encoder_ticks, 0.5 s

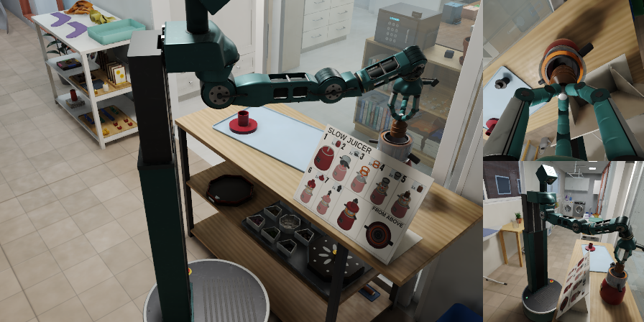R joints 0 82 32 34 -90 128, 713 59 306, 0 0 -100, -52 -86 0, 9, tips 0 -13 152, 11 6 152, -11 7 152. Torso joints 604. Base. Camera -2 -1242 1060, 10 82 -56, 99 -12 0
2051,2977,2413,2432,1021,3507,9,0,-13,152,11,6,152,-11,7,152,604,0,0,2048

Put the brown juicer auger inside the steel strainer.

2048,2962,2407,2433,1036,3490,24,1,15,133,-18,-9,129,24,-9,124,604,0,0,2048
